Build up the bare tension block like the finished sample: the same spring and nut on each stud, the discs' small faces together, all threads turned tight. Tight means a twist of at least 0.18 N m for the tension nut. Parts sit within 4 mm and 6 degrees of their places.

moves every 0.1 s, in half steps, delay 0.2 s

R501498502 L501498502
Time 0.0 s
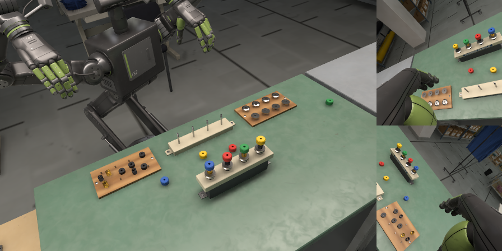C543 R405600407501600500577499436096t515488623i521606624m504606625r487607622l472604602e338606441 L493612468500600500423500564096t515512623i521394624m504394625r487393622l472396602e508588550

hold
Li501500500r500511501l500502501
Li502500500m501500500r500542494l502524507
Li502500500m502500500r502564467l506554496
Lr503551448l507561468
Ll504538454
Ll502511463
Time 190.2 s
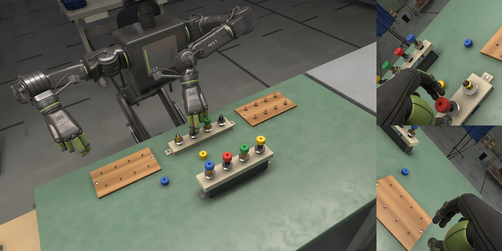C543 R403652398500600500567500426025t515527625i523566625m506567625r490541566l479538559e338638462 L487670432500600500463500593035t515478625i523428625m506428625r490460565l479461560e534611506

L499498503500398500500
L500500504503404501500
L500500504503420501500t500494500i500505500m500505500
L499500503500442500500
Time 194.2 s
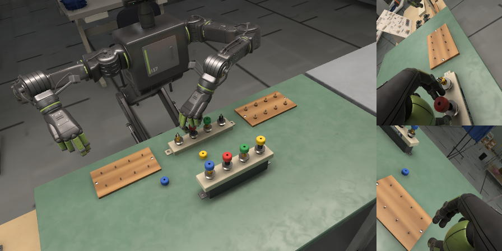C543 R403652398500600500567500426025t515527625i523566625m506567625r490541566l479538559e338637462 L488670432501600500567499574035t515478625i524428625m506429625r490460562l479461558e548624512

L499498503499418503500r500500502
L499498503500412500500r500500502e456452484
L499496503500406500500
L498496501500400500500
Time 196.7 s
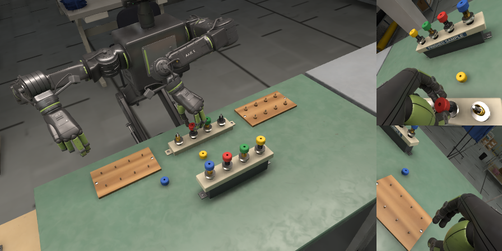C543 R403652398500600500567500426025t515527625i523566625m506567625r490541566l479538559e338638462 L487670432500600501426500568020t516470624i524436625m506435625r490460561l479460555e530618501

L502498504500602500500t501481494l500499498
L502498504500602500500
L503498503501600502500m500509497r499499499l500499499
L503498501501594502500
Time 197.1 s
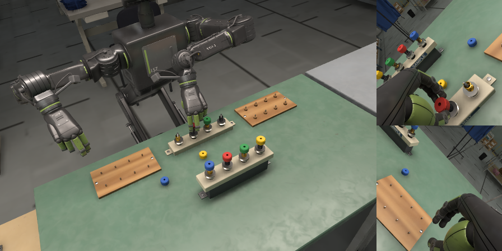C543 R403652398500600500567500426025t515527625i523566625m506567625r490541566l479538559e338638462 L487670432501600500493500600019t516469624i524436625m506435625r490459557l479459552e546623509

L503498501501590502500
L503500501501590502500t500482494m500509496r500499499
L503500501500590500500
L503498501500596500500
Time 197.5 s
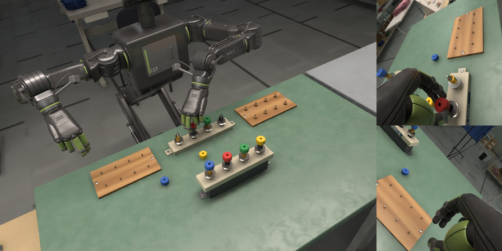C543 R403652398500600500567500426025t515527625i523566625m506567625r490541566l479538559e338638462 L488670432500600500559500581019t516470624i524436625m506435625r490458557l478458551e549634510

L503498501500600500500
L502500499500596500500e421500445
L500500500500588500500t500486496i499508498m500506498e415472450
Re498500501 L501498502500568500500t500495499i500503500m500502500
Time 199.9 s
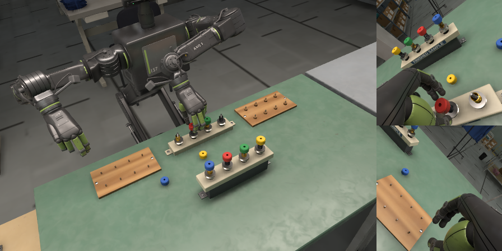C543 R403652398500600500567500426025t515527625i523566625m506567625r490541566l479538559e338638462 L487670432500600499425500566035t515478625i524428626m506429625r490460566l479461559e525615499

L499498503502430499500
L499498503500452500500t500494500i500506500m500505500
L500500504500474500500t500495500i500507500m500505500
Lt499495500i500506500m500505500
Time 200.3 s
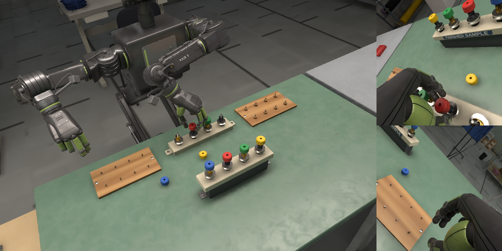C543 R403652398500600500567500426025t515527625i523566625m506567625r490541566l479538559e338638462 L487670432500600500401500512026t516473625i524433626m507432625r490460566l479461560e511619493

Lt500499499i499502499m500501500
L499498503t500492497i498505498m500502498l500499499
Lt501484495i498508497m499506497r500500497l501500497
L500498504501502502500t502480493i498511496m499509496
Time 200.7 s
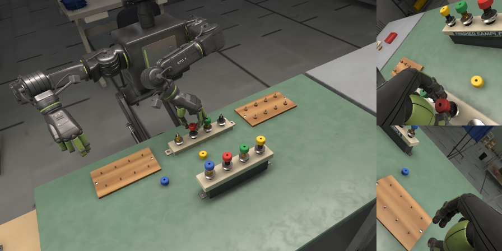C543 R403652398500600500567500426025t515527625i523566625m506567625r490541566l479538559e338638462 L487670432500600500400501505022t515472625i524436626m507434626r490460566l479461560e510619493

L502498504501518502500t502481494r500500497l501499497
L502496504500538500500i498512496r500500497l501499497
L502496504498566501500t501485496i499510498m500507498e553480521
L502496504498590501500t500488497i499508498m500505499r500500497l500500498
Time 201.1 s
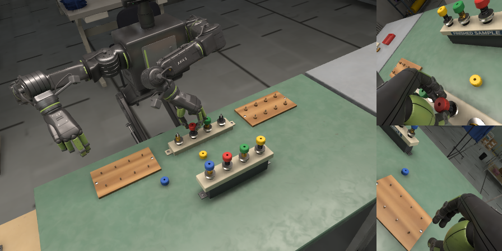C543 R403652398500600500567500426025t515527625i523566625m506567625r490541566l479538559e338638462 L487670432500600501402500519019t516470624i524436625m506435624r490460562l479460556e514618494

L502498505500600500500r500500497l500500498e589508533
L502498505500602500500t500486496i498508497l500500498
L502498504500602500500t500484495i498510497m500507497r500499498l500499498
L502498504500602500500t500482494i498511497
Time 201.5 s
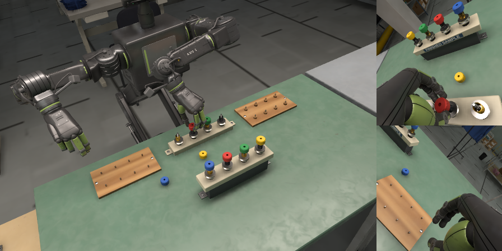C543 R403652398500600500567500426025t515527625i523566625m506567625r490541566l479538559e338638462 L487670432500600500430500572019t516470624i524436626m506435625r490460559l479460553e532618501

L503498503501602502500t500481494m500508497r500499498l500499499
L503498503501602502500r499499499l500499499
L503498503500598500500
L503500503500592500500
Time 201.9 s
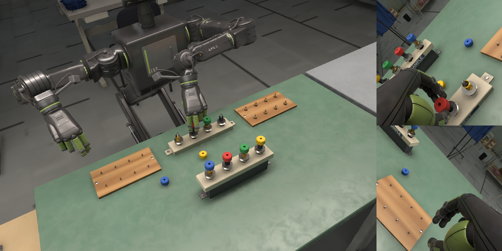C543 R403652398500600500567500426025t515527625i523566625m506567625r490541566l479538559e338638462 L487670432500600501499499600019t516469624i524436626m506435625r490459557l479459552e546626509

L504500500501590502500t500482494i498512496r500498499
L504500500501590502500
L504500500503592501500
L504500500502596499500e450520456
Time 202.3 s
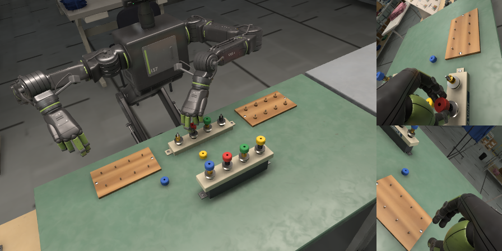C543 R403652398500600500567500426025t515527625i523566625m506567625r490541566l479538559e338638462 L488670432500600500563500578019t516469624i524436626m506435625r490457556l478458551e548636509

L504500498503598501500
L502500499503594501500e418488447
L503500501503582501500t499489497i499507498m500505498e413468451
Re498500501 L503498501500562500500t500498500i500501500m500501500
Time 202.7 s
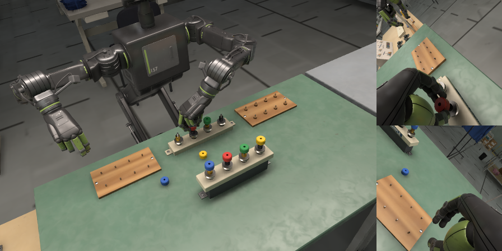C543 R403652398500600500567500426025t515527625i523566625m506567625r490541566l479538559e338638462 L488670432500600500598500518019t516469624i524436626m506435625r490457556l478458551e536638500

L501498502500534500500t500502500i500498500m500498500
L501500502502494499500t500504500i500496500m500496500
L502500504502456499500t499506500i499493500m500493500r500501501l500501501
L502498505500424500500t498506499i499493499m500495500r500500503l500500503e584498546
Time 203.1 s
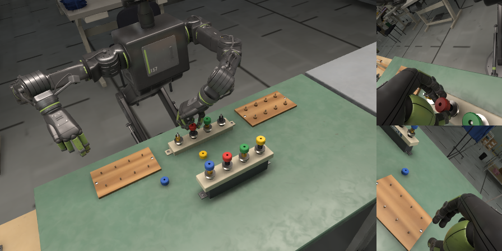C543 R403652398500600500567500426025t515527625i523566625m506567625r490541566l479538559e338638462 L488670431500600500598500482023t517472625i524434626m506434625r490457556l478458551e528634496

L501498506500406500500t499504500i500496499r500501505l500501503
L499498507500402500500t499502500i500500499r500503505l501502506
L498496505498406501500i500501500m501500500r500502505e550456548
L497496503498412501500r500501504l500500503
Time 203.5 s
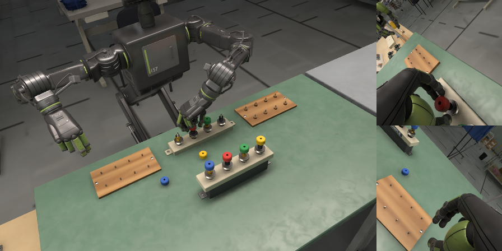C543 R403652398500600500567500426025t515527625i523566625m506567625r490541566l479538559e338638462 L488670432501600501592499539035t515478624i524427625m506428625r490458560l478459554e545632507

L497498503499414503500r500500503l500500502
L497498503499416503500r500500502
L499498503499418503500r500500502e474428505
L499496503500416500500e462440493
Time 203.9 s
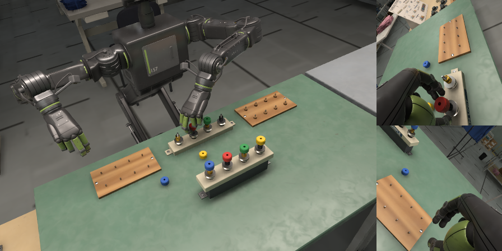C543 R403652398500600500567500426025t515527625i523566625m506567625r490541566l479538559e338638462 L488670432500600500550500587035t515478624i524428625m507428625r490460565l478461559e548619513

L499496503500410500500
L498498501500404500500
L498498501500398500500
L498496501498396501500
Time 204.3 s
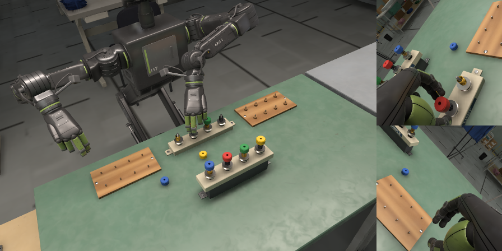C543 R403652398500600500567500426025t515527625i523566625m506567625r490541566l479538559e338638462 L488670432500600500488500599035t515478624i524428625m507428625r490460566l478461559e538608510

L500496500498396501500e428530446
L500496500500398500500e438574438
L501500502503402501500e434574444
L500502504503412501500t500495500i500504500m500504500
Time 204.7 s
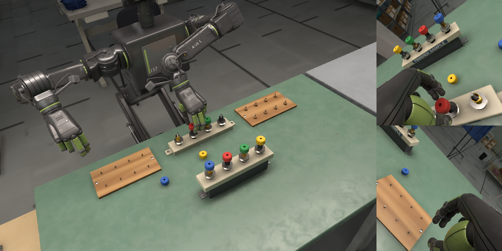C543 R402652398500600500567500426025t515527625i523566625m506567625r490541566l479538559e338638462 L487670432500600499423501564035t515478624i524428625m507428625r490460566l478461559e524613499

L498500505500432500500
L498500505500454500500i500504500m500505500
L502498504500476500500t500496500i500504500m500505500
Lt500496500i500504500
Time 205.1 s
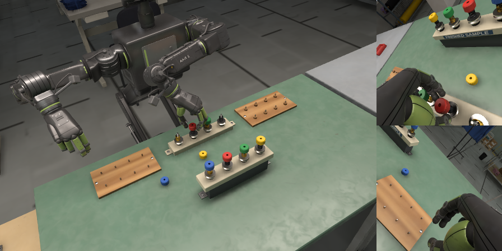C543 R403652398500600500567500426025t515527625i523566625m506567625r490541566l479538559e338638462 L487670432500600499401500512027t515474624i524432625m507432625r490460566l478461559e512620493

Lt500496500i500504500m499500500
Lt500501500i500504500m500499500
L499500503500504500500t500495499i500501500m500503499
L499500503500520500500t501488496i499505498m500507498r500500497l501500498
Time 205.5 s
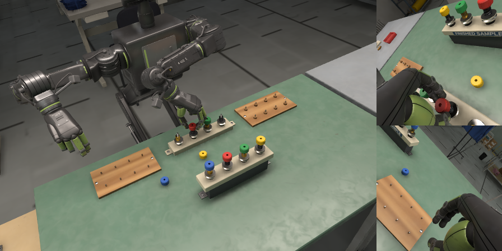C543 R403652398500600500567500426025t515527625i523566625m506567625r490541566l479538559e338638462 L487670432500600500400500505023t515472625i524435625m506434625r490460566l478461559e511620493

L500498504500540500500t501488497i499504498
L500498504500568500500t501488497i499506498r500500497l501499497
L502498504500590500500t500487496i499507498m500507497r500500497e575482532
L502498504501602502500r500500497l500500498
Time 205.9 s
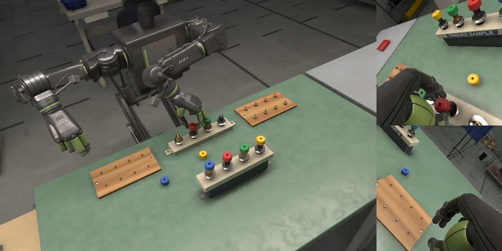C543 R403652398500600500567500426025t515527625i523566625m506567625r490541566l479538559e338638462 L487670432500600500403500526020t516470624i524435625m506435625r490460564l479461557e518619495

L502498504500602500500m500507498r500500497l500500498
L502498504500602500500t499485496i499508498r500500497l500500498e582512543
L502498504501602502500t499483495i499509498m499508497l500499498
L502498504501600502500t499482494m499509496r500499497l500499498
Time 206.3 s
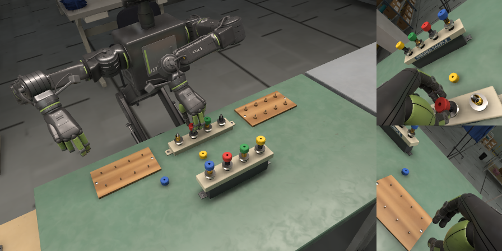C543 R403652398500600500567500426025t515527625i523566625m506567625r490541566l479538559e338638462 L487670432501600500447500585020t516470624i524435625m506435625r490460560l479460555e536618504

L502498504500598500500i498510497l500499498
L503500503500596500500l500499498
L503500503501592502500r499499499
L503500501501590502500
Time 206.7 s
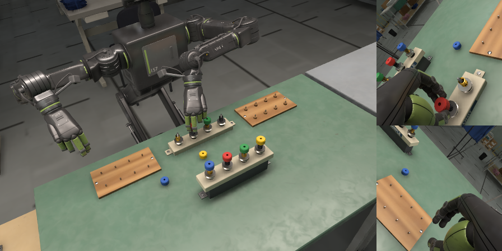C543 R403652398500600500567500426025t515527625i523566625m506567625r490541566l479538559e338638462 L487670432501600500518500598019t516469624i524435625m505435625r490459557l478459552e548627511

L503500501501588502500
L503498501503590501500r500499499
L504500500502598499500
L503500501500600500500
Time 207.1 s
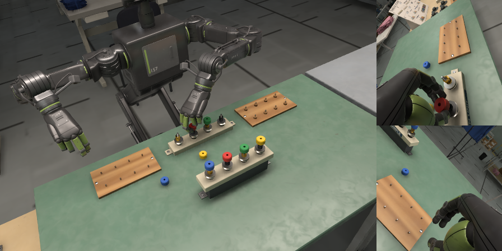C543 R403652398500600500567500426025t515527625i523566625m506567625r490541566l479538559e338638462 L488670432500600500575500567019t516469624i523435625m505435625r490458557l478458551e547637508

L503500501500594500500e419494446
L501500502500582500500t500490497i499506498m500506498e417470451
L501498502500562500500t500498500i500501500m500501500
L501498502500534500500t500501500i500498500m500498500
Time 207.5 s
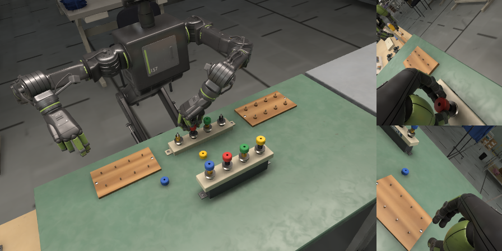C543 R403652398500600500567500426025t515527625i523566625m506567625r490541566l479538559e338638462 L488670432500600500600500503019t516470624i523436625m505436625r490458556l478458551e532636498

L501498502499494498500t500503500i500496500m500496500e503492501
L502500504499466498500t499505500i500494500m500494500r500501502l500501501e540496517
L502500505500460500500t499506500i500494500r500503503
L502498504500464500500i500497500m501497500r500502506l501502505
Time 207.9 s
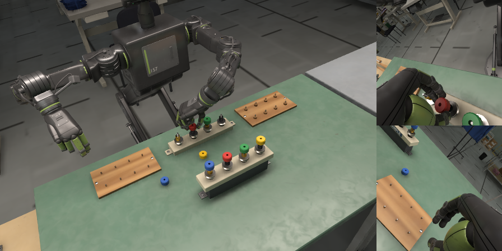C543 R403652398500600500567500426025t515527625i523566625m506567625r490541566l479538559e338638461 L488670431500600500599500490025t516473624i523433625m505433625r490458556l478458551e531635497

L499496503500466500500t499502500l501501504
L499498503500466500500l501502504
L502498504498466501500r500500502l500501504
L502498504498458501500r500500502e535488526
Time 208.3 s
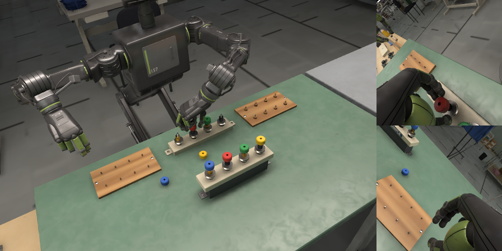C543 R403652398500600500567500426025t515527625i523566625m506567625r490541566l479538559e338638461 L488670432500600501599500517034t515478624i523428625m506429625r490460562l479460555e539635502

L502498504500434500500r500500502
L500496504500416500500r500500502
L498498505498412501500r500500502l501500501e527444536
L497496503498416501500
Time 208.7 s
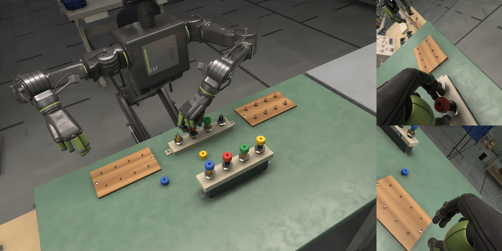C543 R403652398500600500567500426025t515527625i523566625m506567625r490541566l479538559e338637462 L488671432500600501584499554034t515478624i523428625m506429625r490460564l478461559e547630509

L497498503500418500500
L499496503501416502500
L499498503499414503500e471464489
L499496503498408501500e461480476
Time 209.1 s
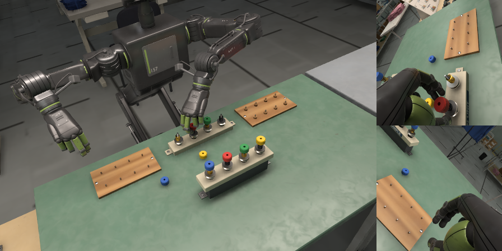C543 R403652398500600500567500426025t515527625i523566625m506567625r490541566l479538559e338638462 L488671432501600500537499593034t515478624i523428625m506429625r490460566l479461560e546616513

L498496501500400500500
L498496501500396500500
L500498500500396500500
L500498500499396498500e420522448
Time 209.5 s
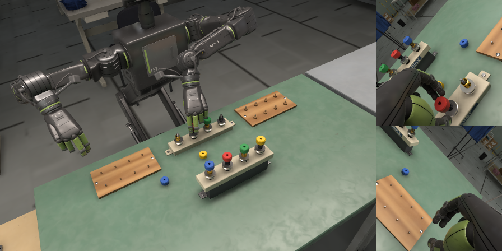C543 R403652398500600500567500426025t515527625i523566625m506567625r490541566l479538559e338638462 L487670432500600500469499595034t515478624i523428625m506429625r490460566l479461560e536611506

L501498502500398500500e421540445
L499500503501404502500
L499498503500414500500t500495500i500504500m500504500
L497500503502434499500
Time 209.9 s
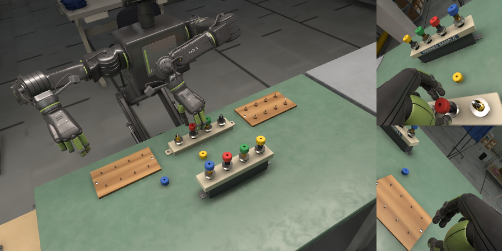C543 R403652398500600500567500426025t515527625i523566625m506567625r490541566l479538559e338638462 L487670432500600500408500540034t515478624i523428625m506429625r490460566l479461560e520616496

L500500504502456499500i500504500m500504500
L502498504500478500500t500496500i500504500m500504500
Lt500496500i500504500m500504500
Lt500496500i500504500m500504500
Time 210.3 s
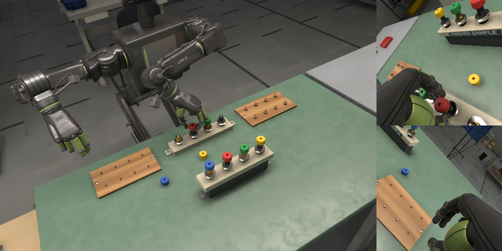C543 R403652398500600500567500426025t515527625i523566625m506567625r490541566l479538559e338638462 L487670432500600500400500505024t515472624i523433625m506433625r490460566l479461560e511619493

Lt500499500i501500500m500499500
L499498503500506500500t501492498i500503499m500503499r500500499l500499499
L499498503500522500500t501484495i499507498m500507497r500500497l500500497
L502498504500544500500t502480493i498510497m499510496l501500497
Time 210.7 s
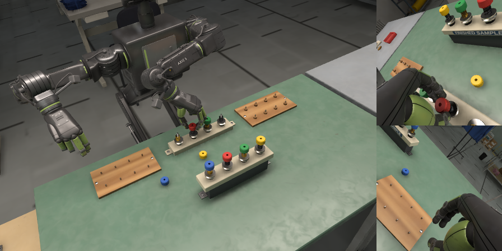C543 R403652398500600500567500426025t515527625i523566625m506567625r490541566l479538559e338638462 L487670432500600500400500505023t515472625i524434625m506434625r490460566l479461560e511619493

L502498504500570500500t501482494r500500497l501500497e556480523
L502498504500592500500t501482494i498511497m500510496r500500497l501499497
L502496504501602502500e591514534
L502496504501602502500m500509497r500500497l500500498
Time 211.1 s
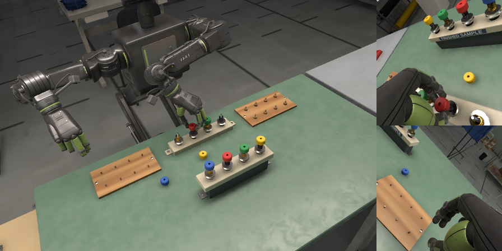C543 R403652398500600500567500426025t515527625i523566625m506567625r490541566l479538559e338638462 L487671432501600500410500544019t516469624i524435625m506435625r490460562l479461556e523616498

L502498504498602501500r500499497l500500498
L502498504498602501500
L502498504500602500500e565532539
L502498504502602499500t500482494i499510497r500499498l500499499
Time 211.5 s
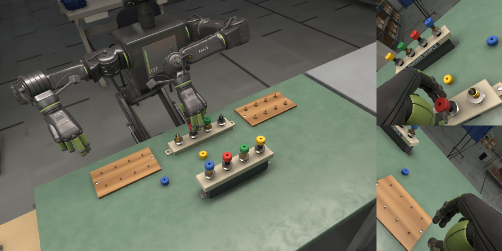C543 R403652398500600500567500426025t515527625i523566625m506567625r490541566l479538559e338638462 L487671432500600500475500597019t516469624i523435625m506436625r490459558l479460553e541622506

L502498504501596502500
L503498503501592502500
L503498503501590502500r499499499l500499499
L503498501502590499500
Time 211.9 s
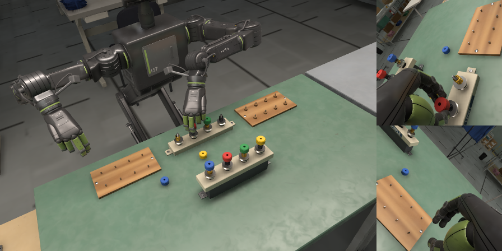C543 R403652398500600500567500426025t515527625i523566625m506567625r490541566l479538559e338638462 L488670432500600500537500593019t516469624i524435625m506435625r490459557l479459552e549631511

L503498501502592499500
L503500501503598501500
L503500501503598501500e428504446
L501500502503594501500e415480446
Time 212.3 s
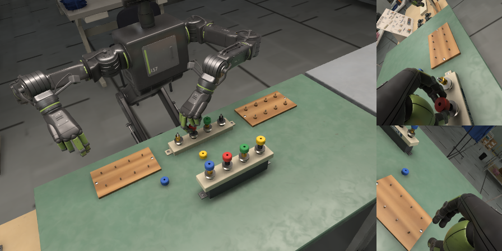C543 R403652398500600500567500426025t515527625i523566625m506567625r490541566l479538559e338638462 L488670432501600500587500549019t516469624i524435625m506435625r490458556l478459551e543639505

Re499498503 L501500502502580499500t500491498i499505499m500505499e415466455
L501498502500560500500t500500501i500500501m500500501e426466465
L502498504500526500500t500502500i500498500m500498500
L500500504502486499500t499504499i500496499m500496499
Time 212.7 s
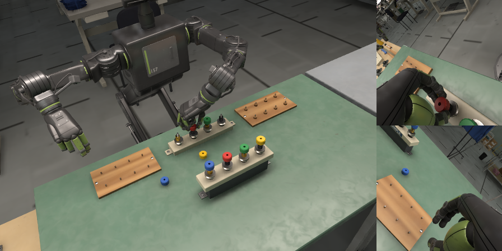C543 R403652398500600500567500426025t515527625i523566625m506567625r490541566l479538559e338638462 L488670431500600500599500488020t516470624i524435626m506435625r490458556l478459551e528634496

L502500505501448497500t499506499i500494499m500493499r500501502l500501501
L502498505499418498500t499506500r501503503l500501504
L501496506500404500500i500498500m500497500r500501506l500501503
L498496505499404503500l501501505
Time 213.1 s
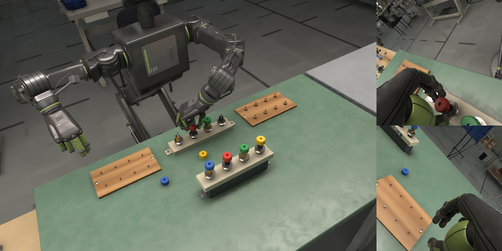C543 R403652398500600500567500426025t515527625i523566625m506567625r490541566l479538559e338638462 L488671431501600500600499507030t516475624i524430625m506430625r490459557l478459552e538634502

L495496504498408501500r500501503l501501504e544454546
L495498504498412501500i499500500r500500502l501501504
L497498503499416503500r500500502l500500502e502426523
L499498503499416503500r500500502
